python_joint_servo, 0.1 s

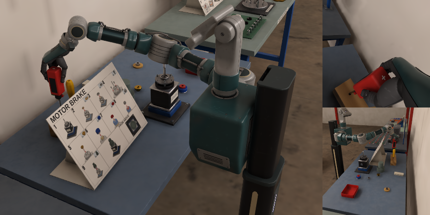R joints 94 16 -70 53 78 -71 3, 735 -5 1010, 0 2 -100, 84 54 1, 32, tips 31 22 124, 21 72 126, 5 66 124, -10 43 56, -22 42 51. Torso joints 579. Base. Camera -279 973 1803, 40 -71 -57, -88 -48 -2
arm.servo_j([1.633, 0.274, -1.220, 0.918, 1.368, -1.236, 0.054])
arm.gripper.move(0.032)
arm.move_thumb(0.031, 0.022, 0.124)
arm.move_index(0.021, 0.072, 0.126)
arm.move_middle(0.005, 0.066, 0.124)
arm.move_ring(-0.010, 0.043, 0.056)
arm.move_little(-0.022, 0.042, 0.051)
torso.move(0.579)
base.move(0.000, 0.000, 0.000)

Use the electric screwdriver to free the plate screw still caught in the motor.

arm.servo_j([1.627, 0.275, -1.225, 0.926, 1.358, -1.234, 0.063])
arm.gripper.move(0.017)
arm.move_thumb(0.026, 0.064, 0.106)
arm.move_index(0.021, 0.047, 0.118)
arm.move_middle(0.005, 0.049, 0.117)
arm.move_little(-0.021, 0.041, 0.051)
